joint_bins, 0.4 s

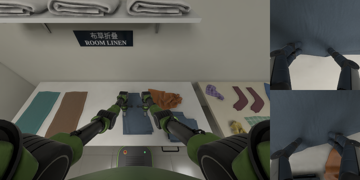R joints -14 29 35 9 -102 12, 502 -101 828, 0 0 -100, 100 0 0, 69, tips 0 -44 145, 12 43 147, -12 42 146. L joints -14 28 36 9 -103 13, 501 104 830, 0 0 -100, -100 0 0, 69, tips 0 44 145, 12 -43 147, -12 -43 147. Torso joints 807. Base. Head 0 55. Camera 108 0 1802, 57 0 -82, 0 -100 0

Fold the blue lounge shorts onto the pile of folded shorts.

128 135 111 128 138 126 141 128 128 128 128 128 128 128 128 128 128 134 113 128 137 126 140 128 128 128 128 128 128 128 128 128 128 128 128 128 128 128
